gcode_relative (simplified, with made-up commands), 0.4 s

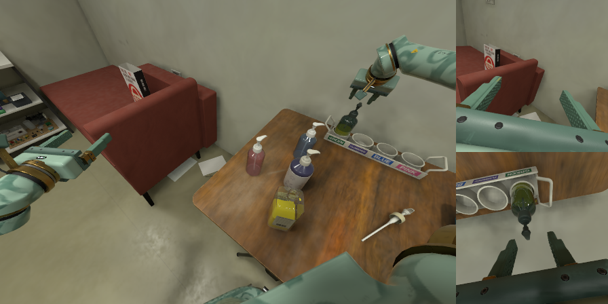R 537 -707 221, 30 -44 -85, 83 56 0, 52. L 593 212 261, 90 -41 -13, -42 -91 -2, 100. Base. Head -20 48. Camera 167 -27 556, 63 -23 -74, -34 -94 0

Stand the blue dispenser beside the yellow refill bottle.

T1 G91 G1 X-13.9 Y76.6 Z0.0 A9.7 B5.5 C-24.6 S52.3
